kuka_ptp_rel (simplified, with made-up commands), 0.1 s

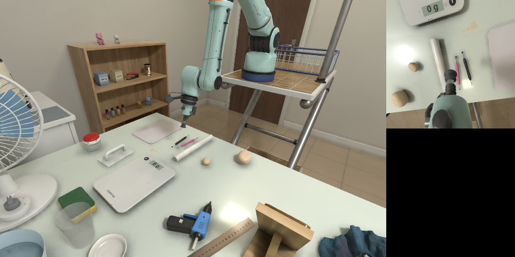R joints 0 50 0 120 -4 -9 4, 770 -128 102, 32 1 -95, -1 -100 -2, 40. Camera 1268 335 471, -68 -56 -48, -64 77 2

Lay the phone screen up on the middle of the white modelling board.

PTP_REL {A1 -3.78, A2 0.02, A3 -0.81, A4 0.58, A5 2.86, A6 -3.16, A7 0.57}
